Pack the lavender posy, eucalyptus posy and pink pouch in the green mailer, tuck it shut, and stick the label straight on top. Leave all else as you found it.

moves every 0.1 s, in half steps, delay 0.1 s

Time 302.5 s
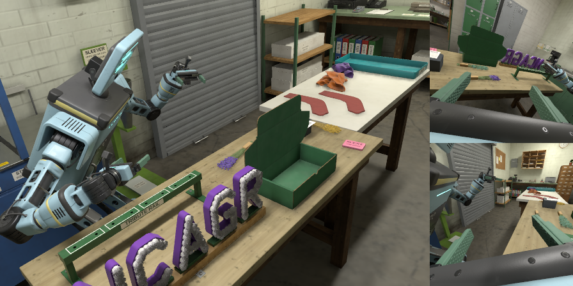C528 R416658533534507594592476468110e325682478 L464643690538507408408489462110e392696738

hold
R500494500e507510505 L500494500e494490508
R500480500e516520513 L498480501e484466518
R498464501e523516518 L498462501e480446522
R498452501e524504516 L499452498e482436523
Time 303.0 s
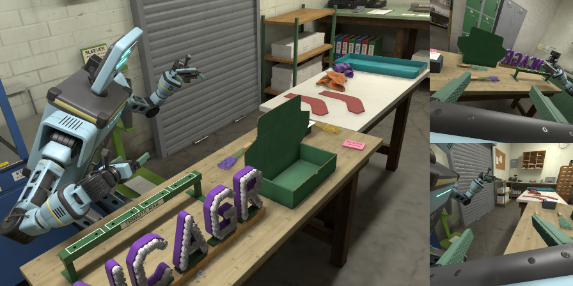C528 R416655533534507594592476468110e327685479 L464640690538507408408489462110e390693740

R500448500500500500500e527496514 L500448500e487434522
R500454500e520490512 L500454500499500498500e487442516
R500460500e517486511 L500460500e489446512
R502466499e517488514 L500466500500500500500e488450510
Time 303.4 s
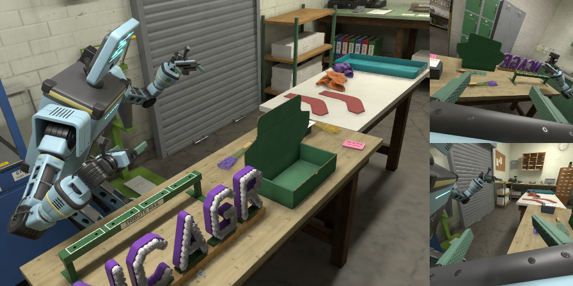C528 R415644533534507594592476468110e332684482 L464629690538507408408489462110e387679745

R502476499e514492520 L502478499501500502500e485456507
R502494499e510502518 L503496500e487474506
Re505506509
hold
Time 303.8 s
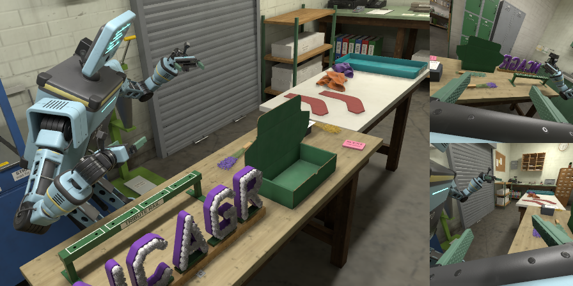C528 R416641533534507594592476468110e335682486 L464626690538508408408489462110e384669746

hold
hold
hold
L500498497
L502498496501500502500
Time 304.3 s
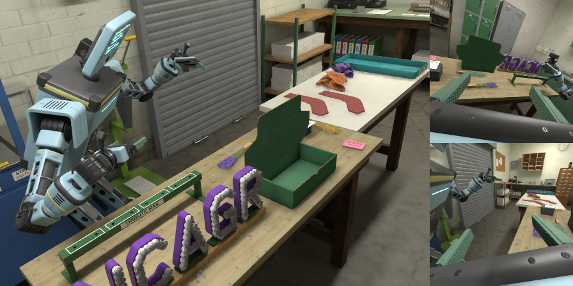C528 R416641533534507594592476468110e336683486 L464626690538507408408489462110e384670747

L504498492
L503498487503502503500e513494500
L503496485505504503500e517492499
L506496482507502502500e518484500
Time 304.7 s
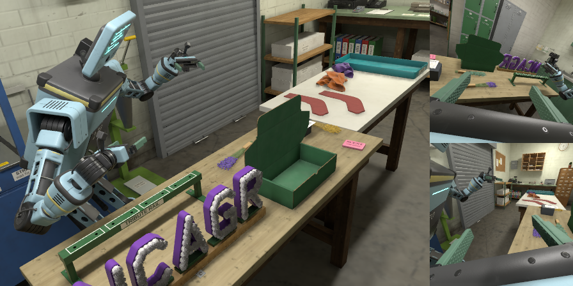C528 R416641533534507594592476468110e336683486 L465625688537509408408488462110e385669747

L506494479508502504500e517484501
L503496476508502506500e520482499
L505496475509502505500e523478499
L507494474511502504500e523474502
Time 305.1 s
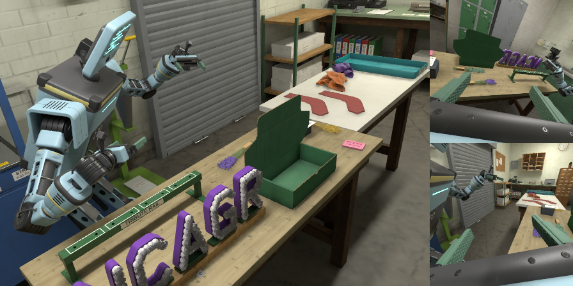C528 R416640533534507594592476468110e336683486 L466624683535516408408487463110e389665747

L508494475512500505500e523472502
L506494476514500507500
L506494476515498508500
L508494478515496508500
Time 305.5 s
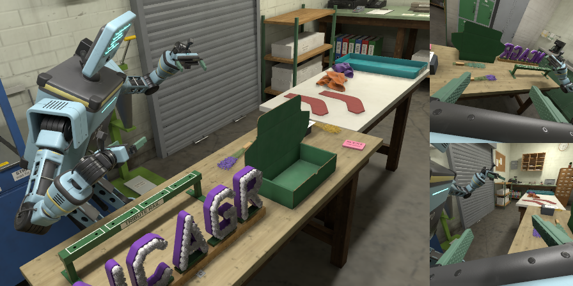C528 R416640533534507594592476468110e336683486 L468623678533526409408487463110e394659747

L509496482516496507500e518462503
L510496487518494506500e514458504
L508494491518490506500e509458505
L509494495518488506500e511454504
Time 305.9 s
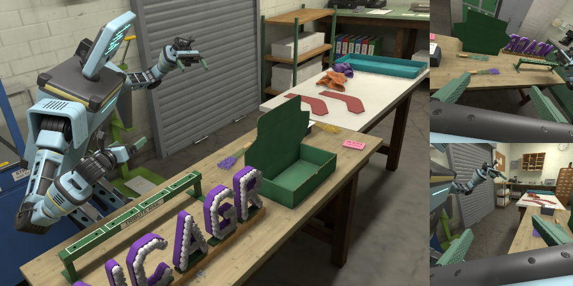C528 R416640533534507594592476468110e336683486 L470622673534539415410487458110e399651747

L510496499516488507500e507456505
L512494505516486507500e504456505
L512494511517482504500e500458506
L511494517517480504500e495460507
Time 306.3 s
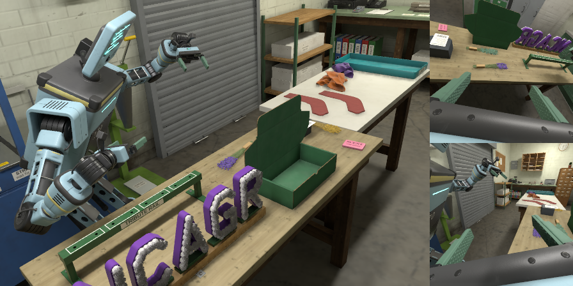C528 R416640533534507594592476468110e336683486 L472621673539552424415488448110e400641748

L510494521515480506500e492460506
L511492525514478504500e488458507
L510492531513476503500e488464507
L510490534511476504500e486470509
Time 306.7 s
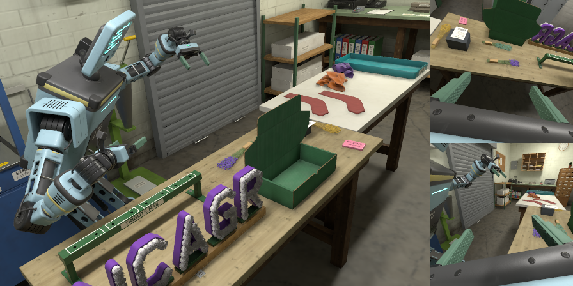C528 R416640533534507594592476468110e335682486 L474619678549562438425493434110e399632750

L508490538510476502500e487472506
Re498496501 L508488540508476501500e482472507
L508492540507476502500e481476505
L505490540504476502500e481480505
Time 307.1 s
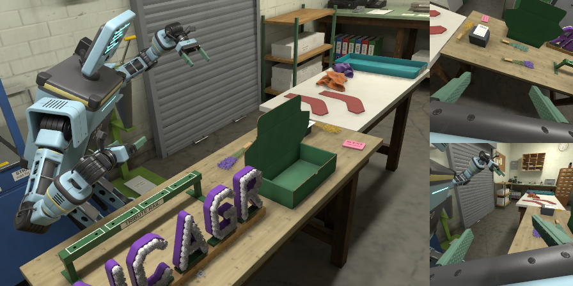C528 R416640533534507594592476468110e335682486 L476617686558567453439497421110e395625751

L502490540504478502500e481480505
L503492541504478502500e484488506
L504490539503480500500e484490506
L501492536502482499500e480488507
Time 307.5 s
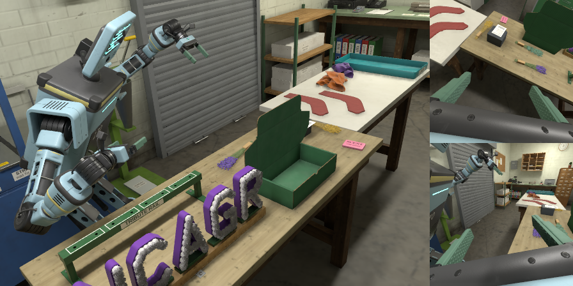C528 R416641533534507594592476468110e336683486 L477615695564569466454499411110e391621753

L499494533502482499500e485490504
L499494530502484499500e485494504
L501496526500486500500e491494502
L499496524500488500500e491496502
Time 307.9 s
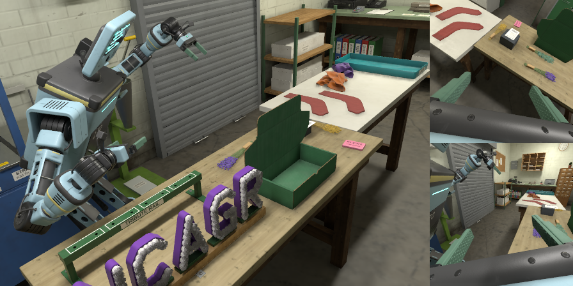C528 R416641533534507594592476468110e335683486 L477613702569569476466500406110e388619754

L498496520500490500500e491494502
L499498514500492500500
L501498510
L501500507500498500500
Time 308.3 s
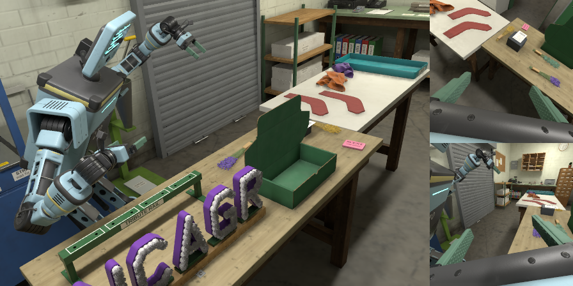C528 R416640533534507594592476468110e336683486 L477612707570569481474500403110e386619754

hold
hold
hold
B503501497
B511503489
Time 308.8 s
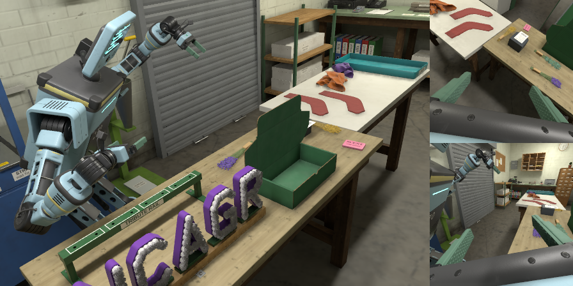C528 R416641533534507594592476468110e336683486 L477612708570569482475500403110e386619754

B521506479
B530509469
B539512461
B546514454
